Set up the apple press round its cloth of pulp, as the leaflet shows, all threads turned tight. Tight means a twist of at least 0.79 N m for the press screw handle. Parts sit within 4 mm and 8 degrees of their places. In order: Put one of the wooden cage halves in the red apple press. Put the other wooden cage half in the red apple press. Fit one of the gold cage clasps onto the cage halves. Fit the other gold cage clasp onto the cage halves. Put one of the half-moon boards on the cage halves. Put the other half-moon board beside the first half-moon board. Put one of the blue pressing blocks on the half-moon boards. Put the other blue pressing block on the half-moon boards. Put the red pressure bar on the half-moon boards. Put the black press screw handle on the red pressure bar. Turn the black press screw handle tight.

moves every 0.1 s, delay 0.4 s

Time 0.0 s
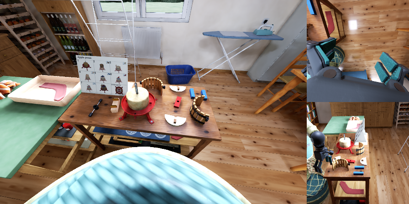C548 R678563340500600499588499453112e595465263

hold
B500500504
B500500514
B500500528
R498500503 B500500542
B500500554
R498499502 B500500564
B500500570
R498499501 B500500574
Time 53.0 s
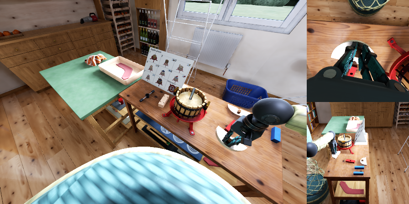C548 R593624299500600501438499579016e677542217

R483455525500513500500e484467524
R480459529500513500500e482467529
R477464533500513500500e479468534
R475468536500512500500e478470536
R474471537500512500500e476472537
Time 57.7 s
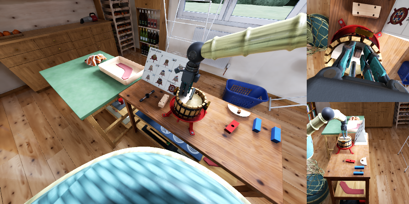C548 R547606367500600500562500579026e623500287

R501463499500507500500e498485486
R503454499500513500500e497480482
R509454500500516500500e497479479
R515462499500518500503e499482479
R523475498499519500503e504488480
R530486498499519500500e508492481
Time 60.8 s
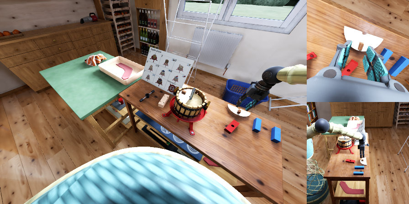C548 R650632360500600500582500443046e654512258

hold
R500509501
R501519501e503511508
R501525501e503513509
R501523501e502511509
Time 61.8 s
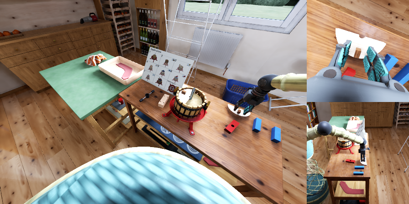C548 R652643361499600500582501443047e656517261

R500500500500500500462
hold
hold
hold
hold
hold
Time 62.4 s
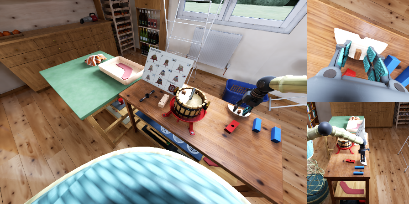C548 R652644361499600501582501443045e656519262

R499493500500499500492
R499483500500497500500
R496469499500492500500e500489488
R490456499500486499500e499485483
R483451498500483499500e497482483
R476454497499482500500e496482485
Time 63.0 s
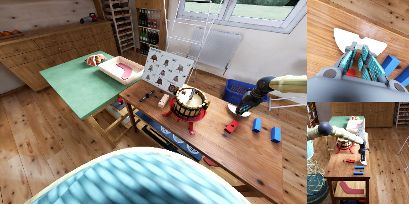C548 R652644361499600500582501443016e656518261

R471460497499481500500e495484488
R466465497500481500500
R461469497500481500500
R455470496500481501500
R451473495499482501500e492487498
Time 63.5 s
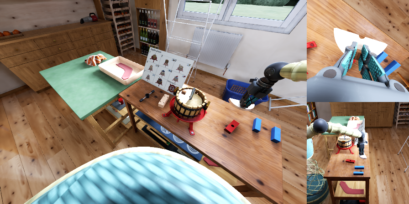C548 R646623360500600500594500465016e655510253

R450475495500482500500e491488500
R450476495500482500500e490488502
R450475496500482501500e489488503
R450475496500482501500e488488504
R450476495500482501500e488489506
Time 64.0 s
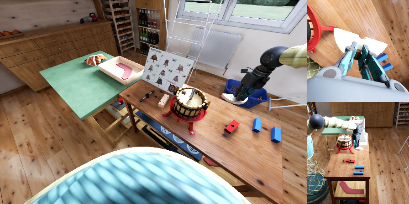C548 R624606358500600500600500499016e651502250

R451477495500482500500e487489507
R451477495500482500500e487490508
R454481495499482501500
R459487496499481501500
R464495497500481501500
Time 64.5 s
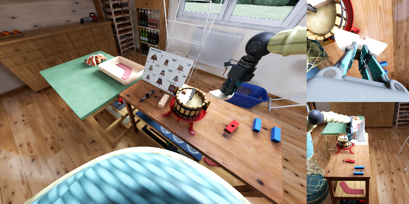C548 R597593355500600500595500533016e644495252

R467503497500482500500e495503514
R474511498500484500500
R483520499500486501500
R491519499500490501500
R497512500
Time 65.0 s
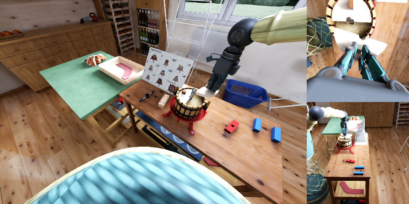C548 R574585352500600500578500563016e637490257

R499504500
hold
hold
hold
R498508501500499500500
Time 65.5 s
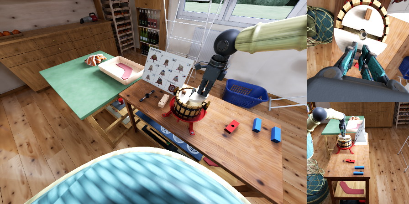C548 R566592351500600500563500578016e637493263

R496517503
R496523503e500508512
R498523502e502509511
R499520500e502507508
R500515499e501505505
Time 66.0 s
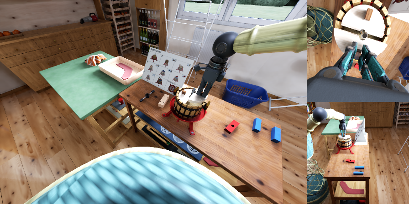C548 R566594352500600500562500578016e636494264

R500509500e500503503
R500504500e500502502
hold
R500502500
hold
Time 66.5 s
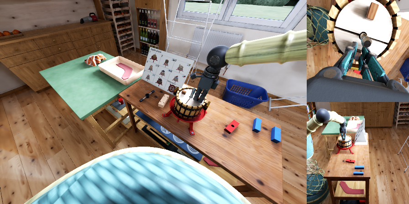C548 R565606352500600500562500579016e637498269

hold
R500502500501500500510
hold
hold
hold
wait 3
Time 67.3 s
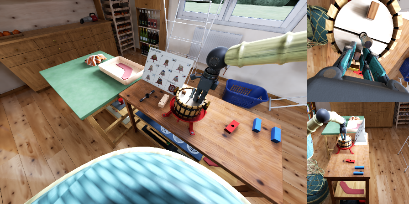C548 R565607352500600500562500579026e636498270

R499490500
R501479500
R510469498e506493482
R521466496500500500513e512496475
R536481494e519503473
R546499493499500500523e524511473
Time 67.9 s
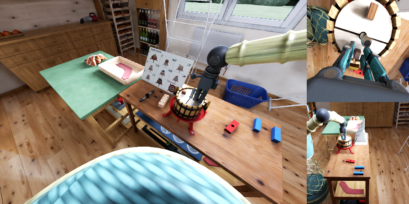C548 R565604352500600500562500579026e636498269

R550514492e526517476
R549520492500500500508e524518478
R547522492e523518479
R546523492500500499508e521519480
R547524493e520520481
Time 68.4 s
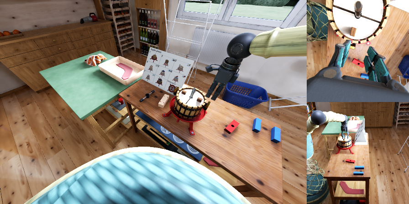C548 R579594350500600500562500579049e644498257

R547524493500500499509e519520481
R547523492e518519480
R547523492500501500508e516519481
R546523492e515519482
R547523493500500499509e514519483
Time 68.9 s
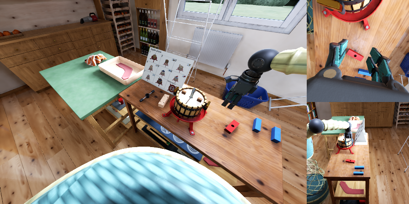C548 R608607346500600500562500579069e657508245

R547523492e513519484
R547523492500500499509e512519484
R546523492e510517486
R547523493500500499513e510518487
R546524493e509518489
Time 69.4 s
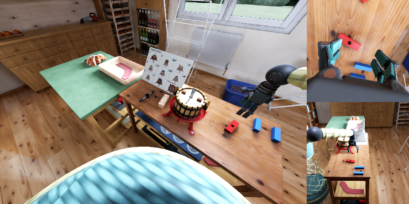C548 R633620342499600500562500578092e666519235

R543525492e508518490
R536522494
R526517496
R513510498
R504504499
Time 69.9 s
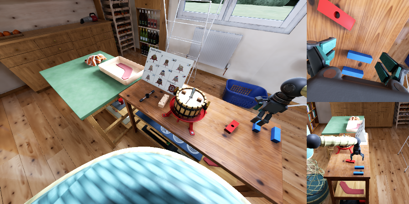C548 R656632338499600500562501579112e672530228

R500501500
hold
hold
hold
R498509500
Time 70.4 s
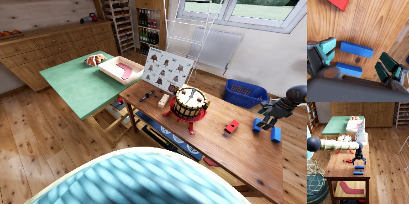C548 R668640336500600500562500579112e674534226

R497519500
R497524500e503511505
R498522501
R499516500
R499508500
R499502500
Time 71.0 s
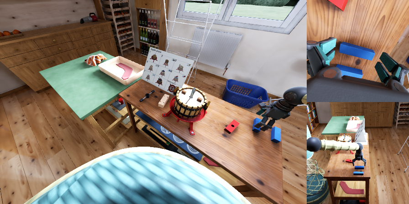C548 R668642336500600500562500579112e674535228

hold
hold
R500500500500499500485
hold
hold
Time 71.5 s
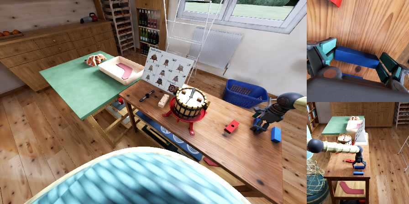C548 R667651336500600500562500578112e675539230

hold
R499493500500502500490
R499483500500504500490
R497468501500508500500
R494454502500513500500e495481491
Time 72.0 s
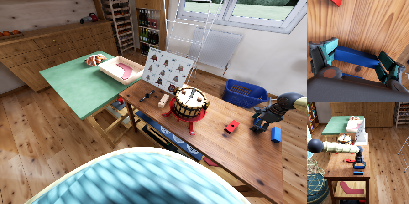C548 R667651336500600500561500579106e675539230

R488449504500517500500e494479491
R482451505499519500500e492477496
R475457507499519500500e490476503
R467463510499518500500e488475508
R461470512500518500500e487475514
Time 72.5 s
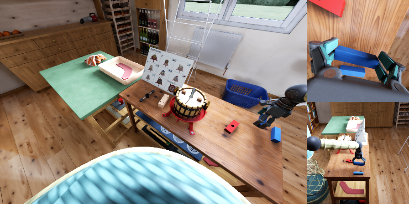C548 R666639337500600500570500571105e673533226

R455475515500519501500e485475519
R450480516500518501500e484477523
R448484516500517501500e482478526
R447487516500517500500e481478527
R448487516500517500500
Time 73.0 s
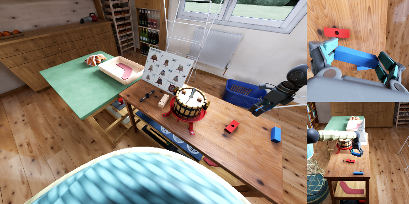C548 R649616342501600500592499539105e668520228

R447487516500516501500
R447486516500516501500e475478528
R448487516500517501500e474480528
R448488516500517501500e472480528
R448487516500516501500e469479528
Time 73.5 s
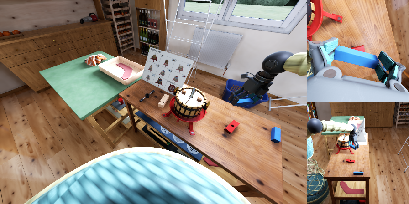C548 R622608350501600500600499507105e657507242

R447486516500516500500e467479527
R448487516500517500500e465481527
R450490515500518501500e464482525
R455493514500518501500e466484523
R460496512500517501500e468487520
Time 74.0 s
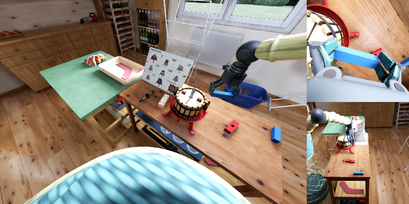C548 R596602357500600500598500479105e642495257

R466502510500515500500e473491519
R472509508500512500500
R481511506500507501500
R492508503500503501500
hold
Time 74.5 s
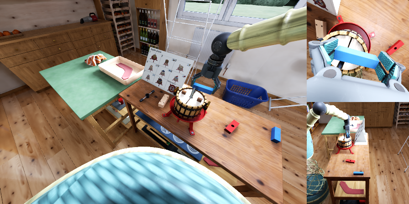C548 R569597365500600500584500446105e622485271

R501500500501501500500
hold
hold
hold
R501507500
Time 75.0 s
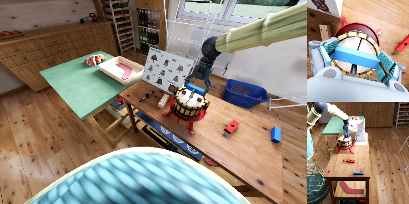C548 R563601367500600500579500438105e615485277

R502513500
R502515501
R501512501
R500509500
R500505500
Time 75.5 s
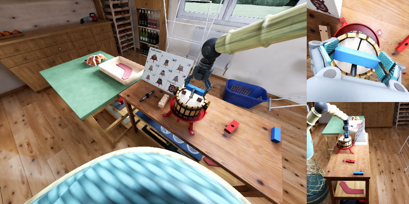C548 R563602367500600500578500438105e615485277

hold
hold
R500501500500500500510
hold
hold
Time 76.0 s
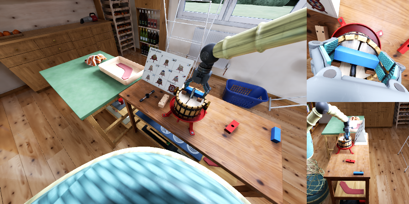C548 R564608368500600500578500438105e614486280

hold
hold
hold
R499490500e504500495
R500478499500499500500
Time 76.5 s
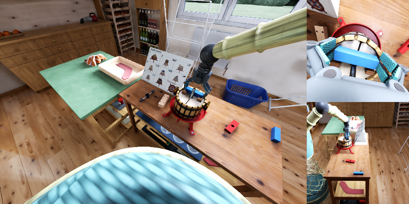C548 R564608368500600500578500438112e614486280

R505464497500493500500
R509456496500487500500e516494477
R518462493500483500500
R528475489500482500500
R537491486500482500500
R542501484500482500500e536516475
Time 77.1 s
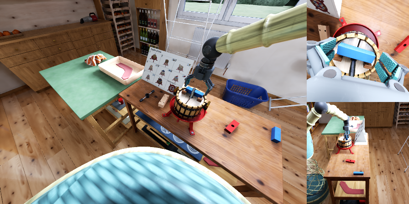C548 R564602367500600500579500439112e616484275

R546512482499483500500e538521475
R547519481499484500500e536522476
R547522481500485500500e533522475
R546521482500486499500e531521475
R546521481500486499500e529522475
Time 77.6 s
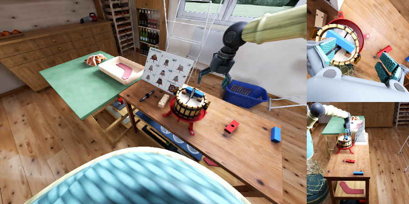C548 R580589361500600501595500470112e632488262

R546521482500486499500e528523474
R546521482500486500500e526524473
R546521481500486500500e524524473
R546522481500486499500e522524473
R546522482500486499500e520524474
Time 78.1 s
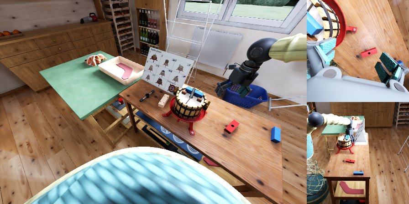C548 R605600351500600500600500499112e650500248

R546521482500486499500e518524474
R546520482500486499500e517523474
R547521481500485499500e515522474
R546522481500485499500e514523475
R545522482500486499500e513524476
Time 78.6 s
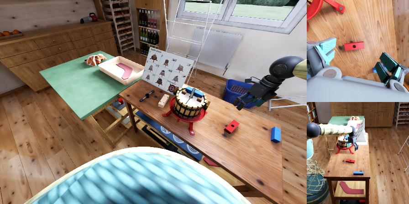C548 R631612342499600500597501526112e663513233

R546521482500486499500e511523477
R546521481500485500500e509522478
R545521482500484500500e508521480
R542520483500484499500e507519483
R537519485500485499500e506517486
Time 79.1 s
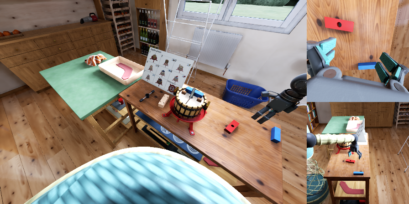C548 R656623332500600500586500551112e672527219

R530518488500489499500
R523516491500495499500
R513510495500498499500
R505505498
hold
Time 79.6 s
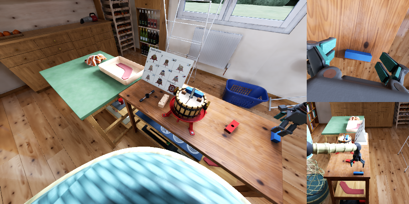C548 R677634324499600500570501572112e676538209

hold
hold
hold
R498509500
R497518500500499500500
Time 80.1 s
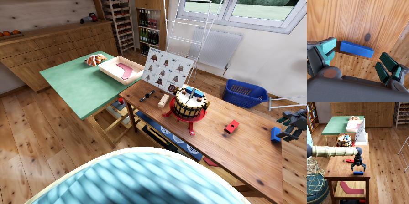C548 R686640320500600500564500577112e677541208

R497523500
R498522501e502509505
R499516500
R499508500
R499502500
hold
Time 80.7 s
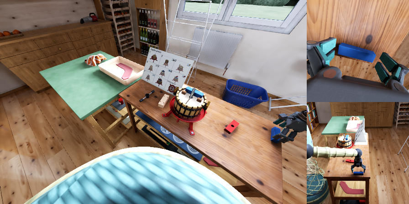C548 R685646320500600500563500578112e677542210

hold
R500500500500500500485
hold
hold
hold
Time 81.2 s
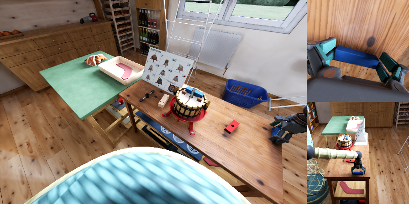C548 R685651320500600500563500578112e678544211

R497494501500499500490
R494485501500498500490
R484477504500496499500
R471472507500492499500
R460470510500488500500e497488502
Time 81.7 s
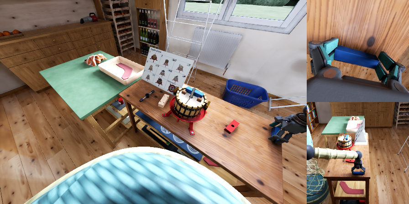C548 R685651320500600500563500578106e678544211

R456471511500486501500
R454473511500485501500
R452473512500485500500
R452473512500486500500e494484514
R452473511499487501500e494485515
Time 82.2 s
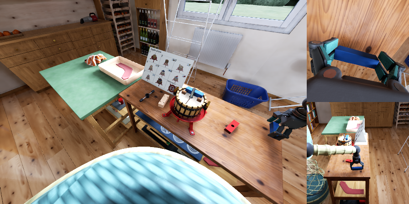C548 R674639323501600500553499585106e677539210

R453474511499487501500e493484517
R452474512500487501500e491482519
R451473512500487500500e490482520
R451473511500487500500
R453474511500487501500
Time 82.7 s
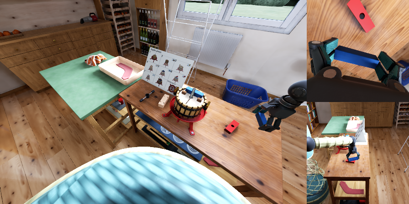C548 R651627328501600500531499595105e673530217

R453474512500487501500e488482523
R453474512500487501500e487483524
R452474512500487501500e485482524
R452473512500487500500e484482525
R452473511500487500500e483483525
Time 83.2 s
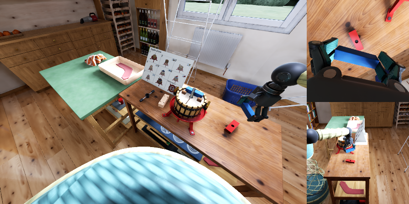C548 R626613334501600500508500600105e667519228

R452474511500487501500e482483525
R453474512500487501500e481483526
R453474512500487501500e480484526
R452474512500487501500e478485526
R451476511500486500500e477486527
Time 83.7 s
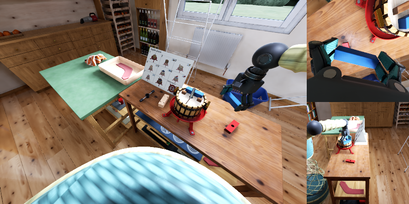C548 R600599340501600500483500599105e659509241

R451480512501485500500e477488529
R453491511500483501500e479494530
R458504510500482501500e482501531
R467521508500482501500e488509530
R477536506501482501500e495516529
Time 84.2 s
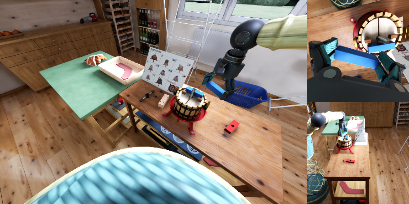C548 R572583346501600500457500590105e647500256

R487542504501484500500e500520524
R495539502500488500500e502519518
R499527500500493500500e503514510
R500513499
hold
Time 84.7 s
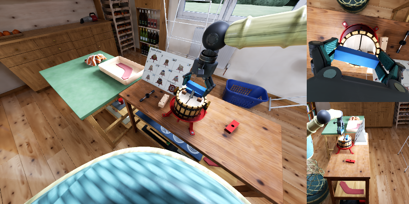C548 R552589351500600500430500571105e638502272

hold
hold
R499508499
R497516499
R497517499500499500500
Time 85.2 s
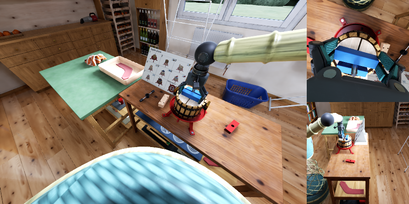C548 R551601351500600500422500562105e639507278

R499514499
R499509499
R499505499
hold
hold
